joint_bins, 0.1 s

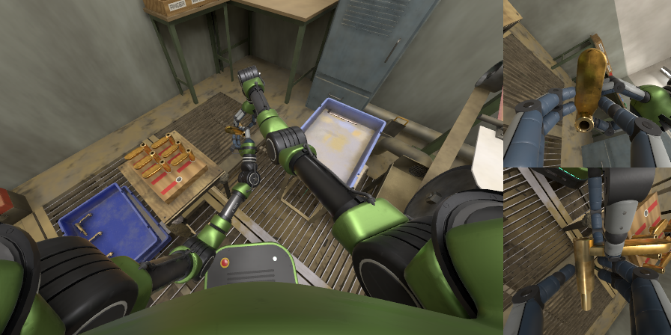R joints -15 61 39 -11 -105 -97, 710 0 680, -25 44 -86, -24 83 50, 31, tips 0 -25 145, 12 23 147, -12 22 146. L joints -34 7 87 -136 -37 -91, 666 17 693, 95 31 -8, 23 -49 84, 29, tips 0 24 145, 12 -23 146, -12 -22 146. Torso joints 292. Base. Head -4 58. Camera 103 -5 1283, 53 -4 -85, -7 -100 0

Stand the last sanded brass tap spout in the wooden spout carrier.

128 128 128 128 128 128 84 128 128 128 128 128 128 128 128 128 128 128 128 128 128 128 27 128 126 127 128 130 127 128 128 128 128 128 128 128 128 128
